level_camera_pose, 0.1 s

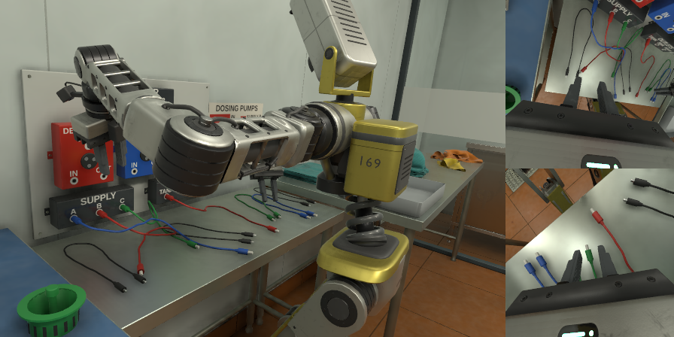R 91 379 1148, 20 86 -46, -91 0 -41, 31. L -272 182 692, -5 92 39, 53 -31 79, 31. Base. Camera 460, 2 24 97, 100 -8 0
R523595537520586454409500459031 L432545423495592539553469579031 B500500500

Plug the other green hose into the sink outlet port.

R524600538522587455410500456031
